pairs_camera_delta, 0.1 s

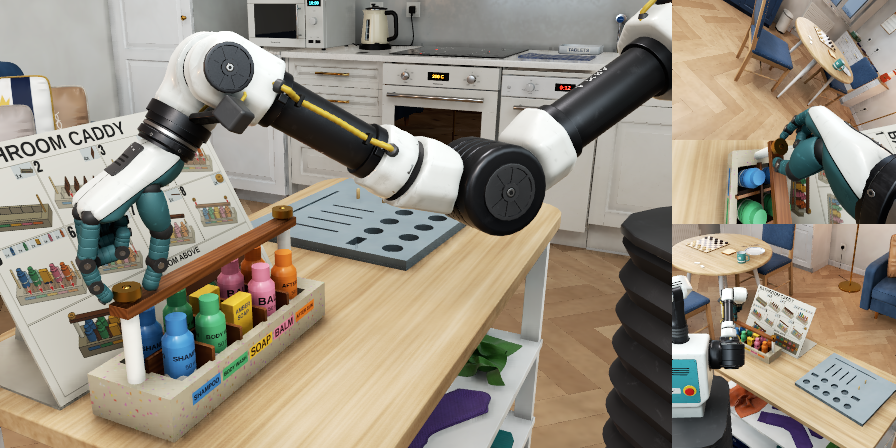R -203 58 679, 2 95 32, -85 18 -50, 17, tips 13 26 124, 18 71 125, 7 45 70, -10 41 62, -22 41 56. Base. Camera 429, -1 -95 -32

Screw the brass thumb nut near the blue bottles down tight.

position x=-1 y=+0 z=+0 grip=-10 thumb thumb_x=-14 thumb_y=+7 thumb_z=+0 index index_x=+14 index_y=-8 index_z=+0 middle middle_x=+0 middle_y=+0 middle_z=-1 ring ring_x=+0 ring_y=+0 ring_z=+0 little little_x=+0 little_y=+0 little_z=+0 | base forward=+0 left=+0 turn_left=+0.0
